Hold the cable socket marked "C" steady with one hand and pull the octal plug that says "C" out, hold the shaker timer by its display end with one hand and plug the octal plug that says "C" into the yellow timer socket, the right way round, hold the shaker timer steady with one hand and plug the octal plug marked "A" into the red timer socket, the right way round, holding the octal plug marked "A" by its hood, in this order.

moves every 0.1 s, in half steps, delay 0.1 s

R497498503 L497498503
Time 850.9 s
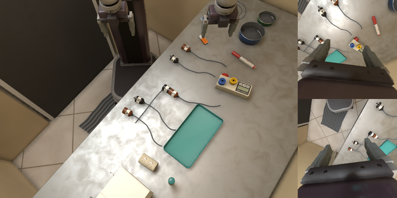C565 R459667395500600500600500500094e427556429 L551679398500600500600500499094e525563427

L500502500500496500500
L504508496499492499500
L515524484497480497500
L528544469493466496496
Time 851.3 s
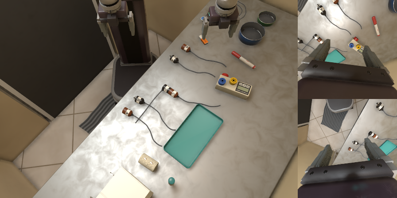C565 R459667395500600500600500500094e427556429 L553682396501600500600499507094e527566425

L540560458491454495500
L546568452490446493497
L547572451488442492500
L547572451488442492497
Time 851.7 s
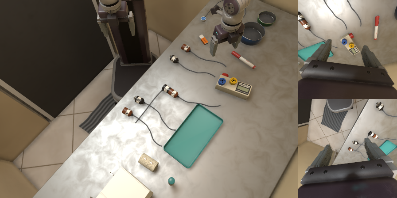C565 R459667395500600500600500500094e427556429 L562696386505600495590497543087e534580417

L548572449488440492500
L548572449488440492500
L547570451488444492500
L544564454488448492500
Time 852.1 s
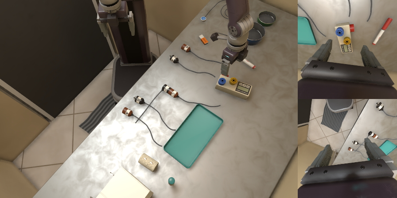C565 R459667395500600500600500500094e427556429 L573712375513599492564498577084e539598411

L535550464491458492500
L523532478493472493500
L511514491496486496500
L503502497
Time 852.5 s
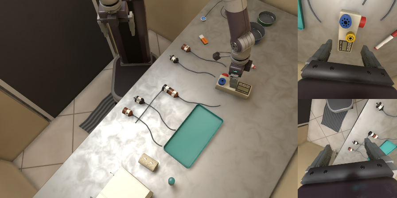C565 R459667395500600500600500500094e427556429 L578720370518598491545500589084e540609408

L500498500499498499500
L499498501
hold
hold
hold
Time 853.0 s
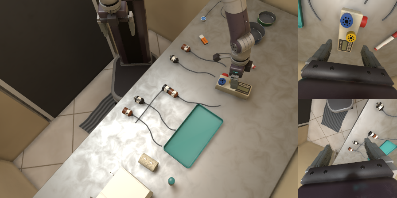C565 R459667395500600500600500500094e427556429 L578720370518598491545500589084e540609408

L497496503
L497494503
L497494503
hold
hold
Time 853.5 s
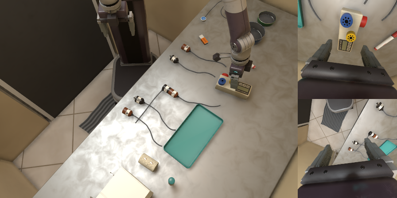C565 R459667395500600500600500500094e427556429 L578720370518598491545500589084e539609408

hold
L500506500
L501518499
L505536494500500503500
L509548490
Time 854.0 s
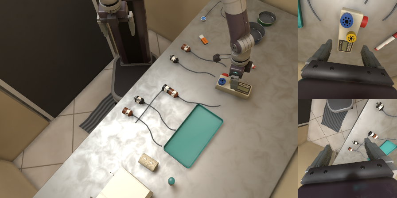C565 R459667395500600500600500500094e427556429 L579723369518598491545500589084e540614408

L510550492
L507542495
L506536497
L504528498
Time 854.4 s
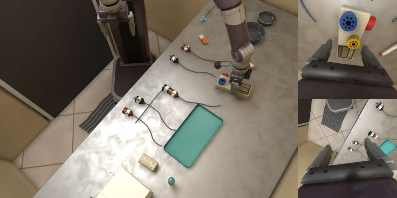C565 R459667395500600500600500500094e427556429 L581733367517598491545500589084e541626407

L501520501
L500510500
hold
L499500501
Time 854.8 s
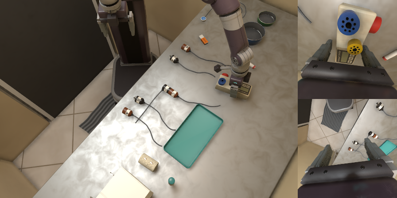C565 R459667395500600500600500500094e427556429 L582738367517598491545500589084e541630408

L499498501
hold
L499496501500502500460
L497496503500502500460
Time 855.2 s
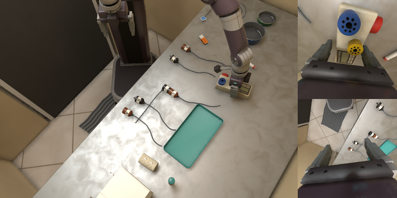C565 R459667395500600500600500500094e427556429 L582738367517598491545500589084e541630408

L497496503500500500460
L497498503500500500460
R497500500499500499500 L499496501500500500490
R498510496494500495500 L499488501500500500490
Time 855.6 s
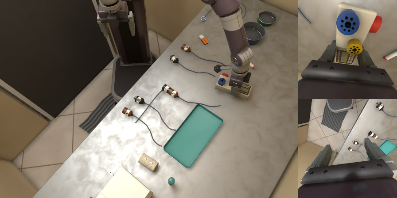C565 R459667395500600500600500500094e427556429 L582738367517598491545500589060e541630408

R502522489487500488494 L494478503500498500490
R504546474472500477500 L483456507499496501500
R507568463459498465488 L464440510496492504500
R509580454448498459500 L432448519495482509500
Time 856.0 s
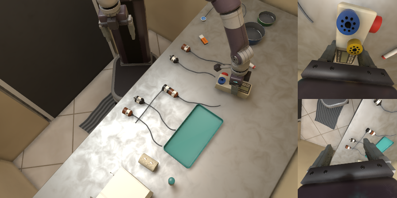C565 R460672391509599490600491501088e427558428 L581734367517598491544501590060e541624407

R506578449447500455489 L404470529494474513500
R507578450453502447500 L390486535494472513500
R510574456464504438490 L388492534494472513500
R512568463478506432500 L391494534496472513500
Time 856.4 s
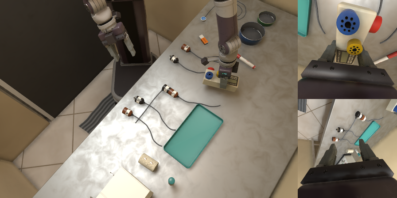C565 R463692379543579455590457510055e431581411 L560727373511599488526509596060e534607406

R510562468489504428500 L394496534499474510500
R509558473498502428500 L393498532499478507500
R506554478505500429500 L388500534499480507500
R503546481512498430500 L391502534500482506500
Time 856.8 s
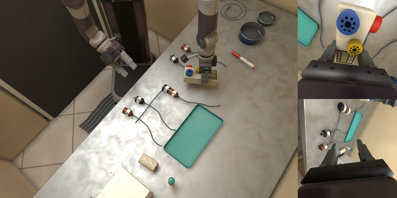C565 R466705372573547450559420511055e422613396 L539727380508599487508512599060e524602403

R501540484512494436500 L397504531503486503500
R501528490510494453500 L414506527508496494500e429502468
R498518496508496470500 L433510523513504485500e430510461
R499508499505498486500e490530499 L452518521516508485500e438520455
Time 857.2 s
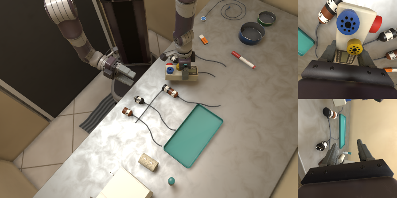C565 R466713369587519455523403504055e414634394 L519728386511599491501509600060e509602397

Re493512502 L464526519514508488500e469514475
L481532512507504493500
R499498504499500499500 L493534507
L497524503
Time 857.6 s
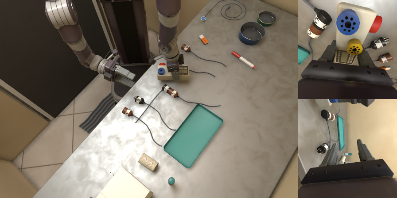C565 R466714369588516456519402503055e414635395 L514735389519598499506500600060e502610393

L499512501500500500500
L499502501
hold
L499500501
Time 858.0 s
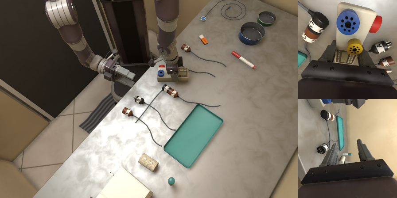C565 R466714369588515456518402503055e413636395 L514737389519598499505500600060e502611392

hold
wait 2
R499496501
hold
hold
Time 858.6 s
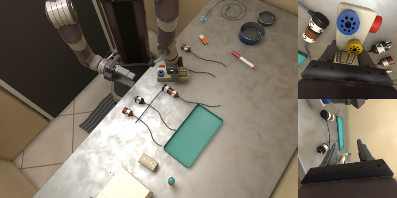C565 R466713369588515456518402503055e413635395 L514737389519598499506500600060e502611392

hold
L499496501
hold
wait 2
R497498503500500500503 L497496503500500500522
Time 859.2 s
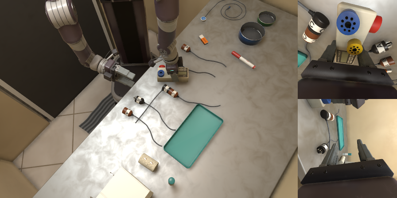C565 R466713369588515456519402503055e414635395 L514737389519598499505500600060e502611392

R497500503501500501500
L497492503
L496482502499500501500
L490458499496500504500
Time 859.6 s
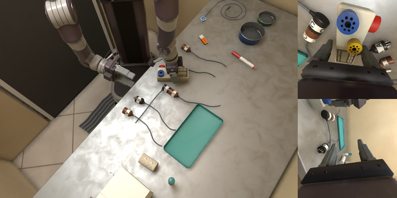C565 R466714369588516456519402503058e413635395 L513736389519598499505500600082e502609393

L484440494493502507500
L484450485491506516500
L488474478488506522497
L493488483492506517500
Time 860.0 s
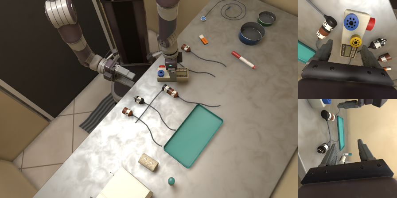C565 R466714369588516456519402503058e413635395 L510727386509599492508507599080e503600400

L498494490496506510497
L498496490499506507500
L498498490500506503496
L497498489501510501500
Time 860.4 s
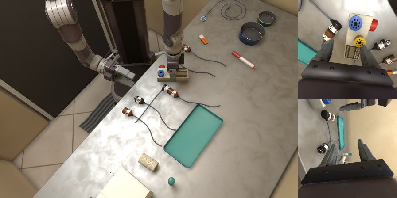C565 R466714369588516456519402503058e413635395 L510726383503599490511509599073e505601404

L498498485501516501486
L497498476503522500500
L499502472506528500500
L498504466506530500500
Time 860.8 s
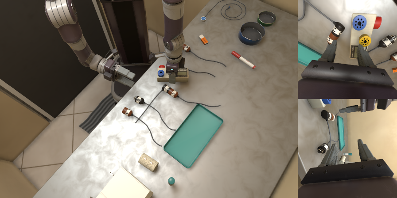C565 R466713369588516456519402503058e413635395 L510726378501600493527506596059e506601397

L498504463506534500495
L498504455507542498500
L497506449508548500500
L498504458507538501500
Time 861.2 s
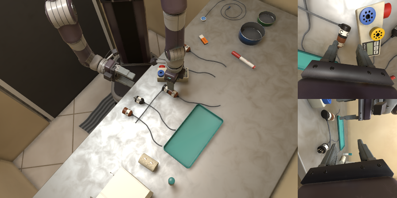C565 R466714369588516456519402503058e413635395 L509728369500600499554501584054e505604391

L499502472503526503500
L499500489
L500498497
L500498500499500499500
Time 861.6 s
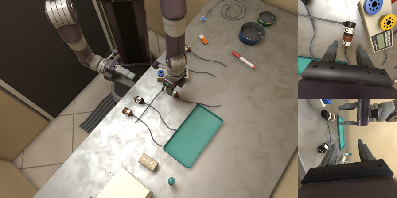C565 R466714369588516456519402503058e413635395 L509729365499600501564500577054e505606390

hold
R499498501
hold
L497508503
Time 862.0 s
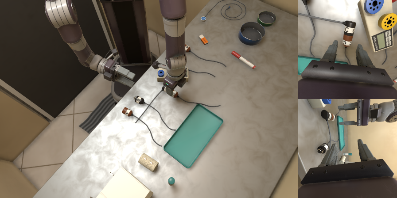C565 R466714369588516456519402503058e413635395 L509729365499600500564500577054e505606390

L496520502
L494532503
L496540502
L497540503
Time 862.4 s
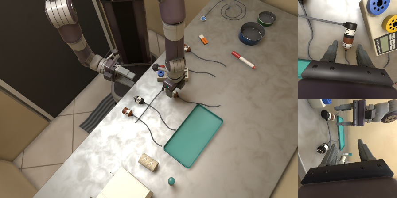C565 R466714369588516456519402503058e413635395 L509736365499600501564500577054e505613389

L499534501
L499524501
L497514503
L499504501
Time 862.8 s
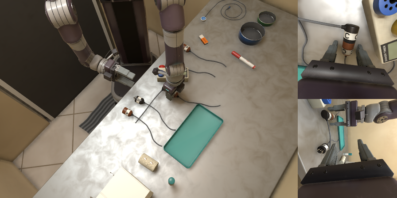C565 R466714369588516456519402503058e413635395 L509741365499600501564500577054e505618389

hold
hold
L499498501500500500460
L499498501500500500460
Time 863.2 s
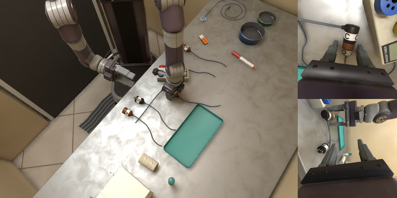C565 R466714369588516456519402503058e413635395 L509742365499600500564500577037e505619389

L499498501500500500463
hold
R499498501499500499500 L499496504
R500500500489498501500 L499488504
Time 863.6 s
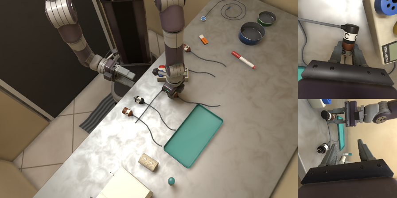C565 R466714369588516456519402503058e413635395 L509742365499600500564500577031e505619389

R503502500480496501500 L497476503500498500500
R504504498475496501500 L490450499500490503500
R504504498476496503500 L477430498502480507500
R501500501485498502500 L452430494502462513500
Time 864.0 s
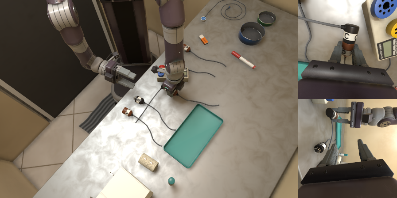C565 R467715368590510457520404519058e413640396 L507733365497600500558501581031e504610389

L426440492502446518500
L417450490503442521500
R497498500 L422458491502446521500
L442470493502462515500
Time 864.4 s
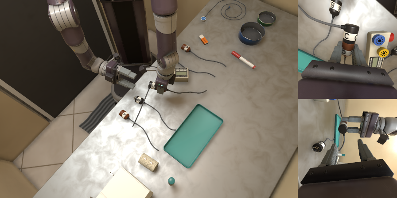C565 R467715368590509457520404522058e413640396 L491722363485599499522505597031e498601390

L466480496502476510500
L484490499
hold
L499498501499500501500
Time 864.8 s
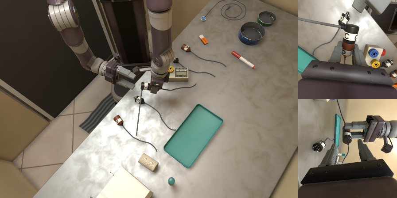C565 R467715368590509457520404522058e413640396 L487720362481598498511504599031e496599391

hold
hold
hold
hold
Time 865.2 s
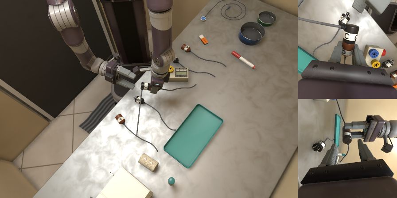C565 R467715368590509457520404521058e413640396 L487720362480598497511505599031e496599391

hold
hold
R508500500499498499500
R517502496497498500500
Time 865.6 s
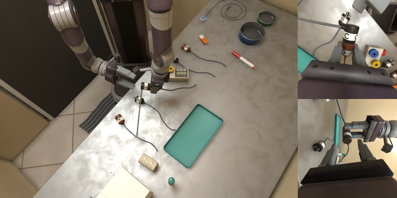C565 R468715368590509457520404522058e414641396 L487720362480598497511505599031e496599391

R526502492497498500500
R532502488
R533502487
R533502487
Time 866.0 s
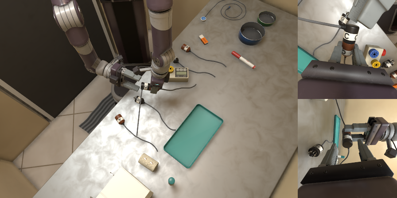C565 R474716365590508458520405523058e418642397 L487720362480598497511505599031e496599391

R530500487
R525500490
R518498492
R511500497
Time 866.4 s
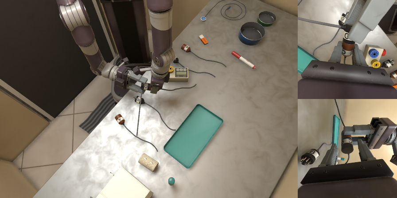C565 R480716362590508458520405523058e422643399 L487720362480598497511505599031e496599391

hold
hold
hold
R499498501
R499498501499500499460
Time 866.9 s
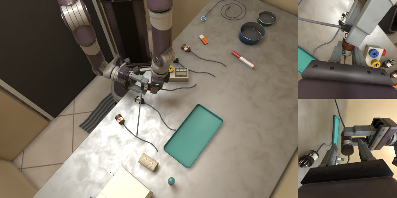C565 R481716362590508458520405523058e422643399 L487720362480598497511505599031e496599391

R500498503499500499460
R499498501500500500460
hold
hold
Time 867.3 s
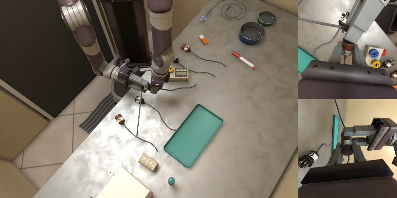C565 R481716362590508458519405523031e422644399 L487720362480598497511505599031e496599391

hold
R497496503
R493496505 L500498503
R489496503 L503498503500500497500
R486496504 L504500501
R482496502 L506500500498500496500
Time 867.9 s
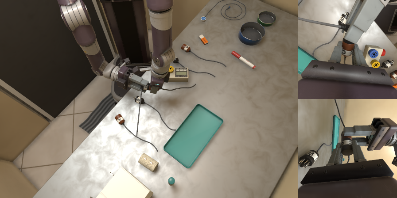C565 R481716362590508458520405523031e422643399 L487720362480598498511505599031e496599391

R478494504
R475494504
R476494505
R478496504 L504500501499500499500
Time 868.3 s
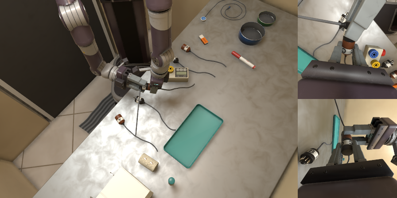C565 R478716362590508458520405523031e420643398 L487720362481598498512504599031e496599391

R478494504 L504498501499498499500
R478494504 L504498501499498499500
hold
hold
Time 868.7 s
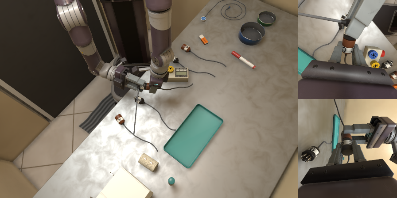C565 R477715363591508458520405524031e419642397 L486720362479598498511505599031e496599391

hold
hold
R470494500
R457492499500504500500
R460494499 L510500501
